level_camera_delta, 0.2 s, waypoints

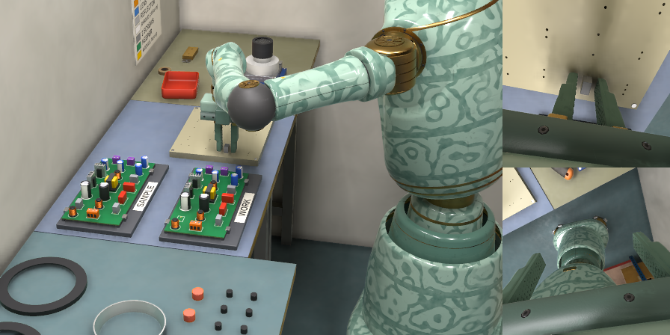R 173 652 2010, 0 100 0, 39 0 92, 110. L -49 938 1697, 0 100 0, 98 0 -19, 23. Base. Camera 953, 0 51 86, 100 -1 0

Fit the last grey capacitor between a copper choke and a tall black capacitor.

R500500501 L500480490500500500477 B500500500
